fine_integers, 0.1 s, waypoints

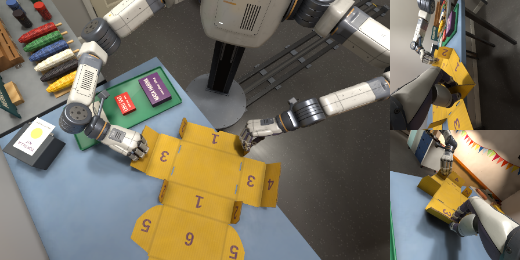R 616 -201 860, 2 32 -95, 5 95 32, 0, tips 15 38 124, 20 52 125, 4 53 125, -13 52 122, -28 50 110. L 497 150 845, 50 -8 -86, 6 100 -6, 0, tips 16 -37 124, 21 -50 125, 4 -51 124, -13 -50 122, -28 -50 110. Base. Camera 766 -9 1537, -36 -5 -93, -26 96 5
61597,-20149,85956,743,30890,5033,0,1465,3830,12439,2020,5156,12519,400,5264,12477,-1320,5210,12186,-2784,4999,10968,49692,15037,84518,542,26179,-950,0,1553,-3713,12408,2144,-5037,12491,380,-5072,12448,-1285,-4979,12231,-2774,-4996,10955,0,0,0

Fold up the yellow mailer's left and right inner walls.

61569,-20066,85790,795,30966,4944,0,1717,5688,11736,2017,4349,12225,400,4964,12377,-1247,4836,12040,-2784,4799,10867,49721,14764,84688,524,26162,-1081,801,1523,-3139,12464,2058,-5670,12520,371,-5691,12478,-1304,-5546,12222,-2801,-5470,10993,1,-2,5
